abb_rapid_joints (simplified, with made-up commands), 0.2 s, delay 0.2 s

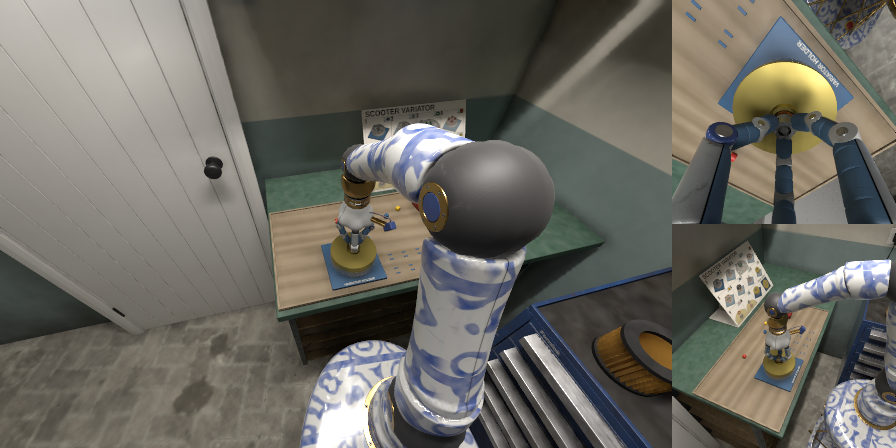R joints 6 11 11 112 -3 57 -101, 451 27 105, 0 -1 -100, -31 95 -1, 16, tips 0 -16 147, 15 8 147, -14 8 146. Torso joints 480. Base. Head -8 47. Camera 19 139 645, 68 -10 -73, -14 -99 0
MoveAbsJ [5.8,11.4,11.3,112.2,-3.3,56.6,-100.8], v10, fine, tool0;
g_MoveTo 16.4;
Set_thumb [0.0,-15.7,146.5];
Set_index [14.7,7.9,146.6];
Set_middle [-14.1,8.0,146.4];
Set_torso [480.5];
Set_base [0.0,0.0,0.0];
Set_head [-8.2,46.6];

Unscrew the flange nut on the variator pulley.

MoveAbsJ [10.4,11.8,16.6,111.8,-4.6,57.1,-142.5], v150, fine, tool0;
g_MoveTo 3.7;
Set_thumb [0.0,-16.8,146.6];
Set_index [15.0,8.8,146.7];
Set_middle [-14.9,8.1,146.4];
Set_base [0.0,-0.1,0.0];
Set_head [-8.3,46.7];
